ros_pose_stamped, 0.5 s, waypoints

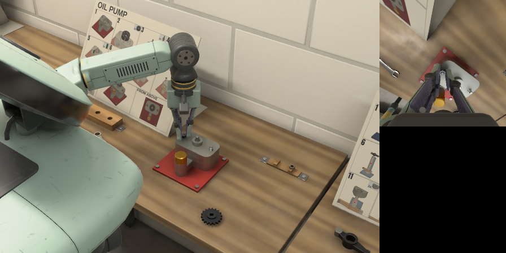R 664 87 82, 0 0 -100, 60 -80 0, 11. Base. Camera -171 -540 914, 64 46 -62, 59 -81 0
pose: {position: {x: 0.6643, y: 0.0870, z: 0.0823}, orientation: {x: -0.948, y: -0.318, z: 0.000, w: 0.000}}
gripper: {position: 0.0107}
base: {forward: 0.0000, left: 0.0000, turn_left: 0.000}

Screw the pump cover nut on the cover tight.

pose: {position: {x: 0.6639, y: 0.0868, z: 0.0822}, orientation: {x: -0.968, y: 0.252, z: 0.000, w: 0.000}}
gripper: {position: 0.0000}
base: {forward: 0.0002, left: 0.0000, turn_left: 0.000}
